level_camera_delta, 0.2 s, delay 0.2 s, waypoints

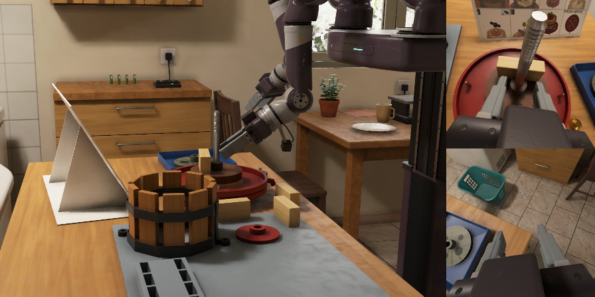R 109 303 1902, -51 73 46, 66 0 75, 54. L 10 343 1450, -81 59 -2, -2 1 100, 46. Base. Camera 465, 0 23 97, 100 -1 0

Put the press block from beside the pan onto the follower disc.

R500499499 L570480500507530473500 B500499500
